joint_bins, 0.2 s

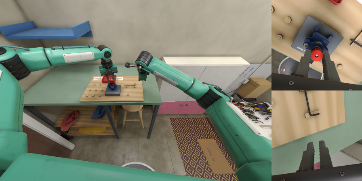R joints 75 12 -67 92 -132 96 151, 673 31 145, 48 7 -87, 87 10 49, 11. L joints 106 41 -109 91 102 -82 75, 644 249 120, 0 0 -100, 47 -88 0, 24. Torso joints 581. Camera 138 11 536, 71 8 -70, 11 -99 0

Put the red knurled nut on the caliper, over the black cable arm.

128 128 128 128 128 128 128 26 124 129 133 128 125 125 37 42 129
